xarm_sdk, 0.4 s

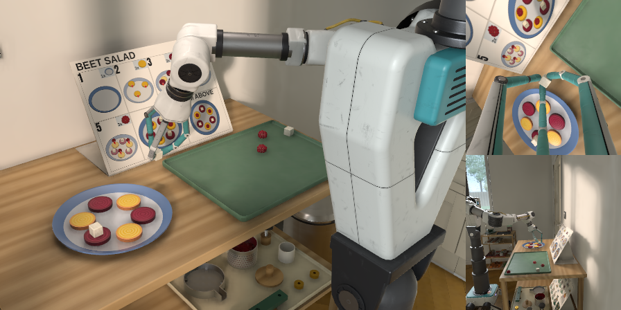R 671 -64 92, 45 5 -89, -89 -10 -45, 16, tips 0 -12 197, 15 7 199, -14 6 199. Base. Camera -251 497 686, 65 -58 -49, -65 -76 2
arm.set_servo_cartesian([670.7, -64.4, 91.6, -153.2, 0.0, -83.4])
arm.set_gripper_position(77)
arm.move_thumb(0.0, -11.8, 197.4)
arm.move_index(14.7, 6.6, 198.6)
arm.move_middle(-14.0, 5.9, 198.7)
base.move(0.0, 0.0, 0.0)

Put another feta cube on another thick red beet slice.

arm.set_servo_cartesian([667.7, 56.5, 83.5, -153.7, 0.1, -88.7])
arm.set_gripper_position(5)
arm.move_thumb(0.0, -9.7, 196.9)
arm.move_index(-1.1, 3.1, 193.6)
arm.move_middle(0.9, 3.9, 193.7)
base.move(-0.1, 0.0, 0.0)
